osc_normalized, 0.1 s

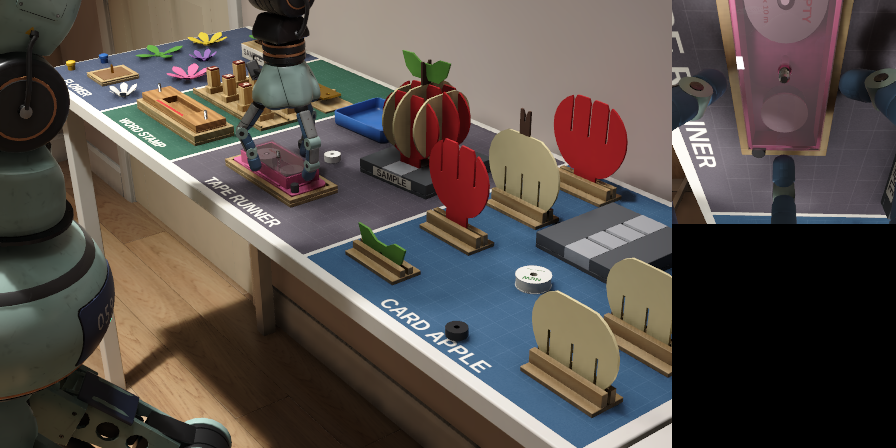R 274 210 41, -1 -1 -100, 99 12 -1, 81, tips 0 -49 146, 42 24 147, -42 24 147. Base. Camera 418 -1131 613, -5 89 -45, 100 4 -4

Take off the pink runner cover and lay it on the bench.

[0.000, -0.001, -0.005, 0.000, 0.000, 0.000, -0.14, 0.000, 0.000, 0.000, 0.000, 0.000, 0.000, 0.000, 0.000, 0.000, 0.000, 0.000, 0.000]
